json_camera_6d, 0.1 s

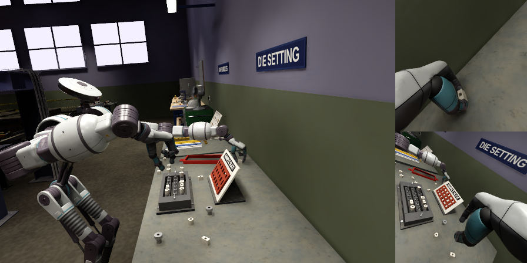R -119 121 948, 22 91 35, 68 -40 62, 16, tips 21 33 153, 23 84 155, 9 54 93. L 313 210 1814, 11 97 20, -95 4 32, 14, tips 21 -34 153, 23 -81 155, 9 -55 90. Base. Camera 1497, -8 -97 -22
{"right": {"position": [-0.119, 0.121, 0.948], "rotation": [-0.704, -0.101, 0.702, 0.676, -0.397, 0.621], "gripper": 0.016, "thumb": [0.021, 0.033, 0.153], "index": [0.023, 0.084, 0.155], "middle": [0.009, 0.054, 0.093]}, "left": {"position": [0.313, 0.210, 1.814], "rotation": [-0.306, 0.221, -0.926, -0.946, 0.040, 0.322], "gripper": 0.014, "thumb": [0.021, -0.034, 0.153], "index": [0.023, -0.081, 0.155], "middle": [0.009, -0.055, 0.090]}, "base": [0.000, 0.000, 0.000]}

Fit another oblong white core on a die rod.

{"right": {"position": [-0.119, 0.121, 0.948], "rotation": [-0.704, -0.101, 0.703, 0.676, -0.397, 0.621], "gripper": 0.016, "thumb": [0.021, 0.033, 0.153], "index": [0.023, 0.084, 0.154], "middle": [0.008, 0.054, 0.093]}, "left": {"position": [0.313, 0.210, 1.814], "rotation": [-0.306, 0.221, -0.926, -0.946, 0.040, 0.322], "gripper": 0.000, "thumb": [0.022, -0.049, 0.149], "index": [0.025, -0.066, 0.151], "middle": [0.009, -0.055, 0.086]}, "base": [0.000, 0.000, 0.000]}
